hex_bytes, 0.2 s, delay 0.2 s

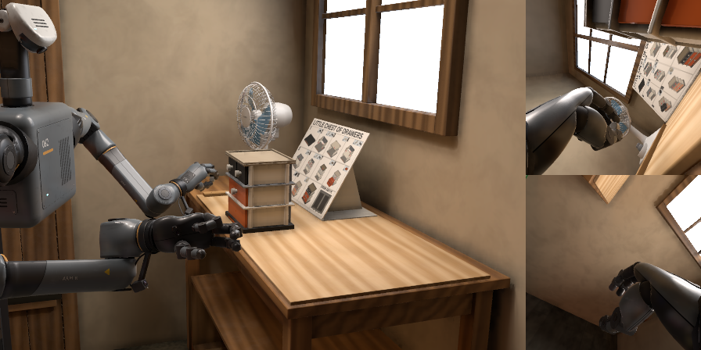R -75 324 917, 52 -12 -84, 83 -15 54, 50, tips 17 14 124, 27 80 125, 6 80 125, -13 40 67. L -168 422 1869, 41 32 85, -47 88 -11, 10, tips 17 -34 124, 25 -61 124, 6 -60 125, -14 -43 56. Base. Camera 1262, 0 21 98, 100 -1 0

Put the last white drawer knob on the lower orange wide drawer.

8008008008008008007AA80080080080080080080080080080080080096284668E90496E77DFFF800800800800800800800800800800800800800800800
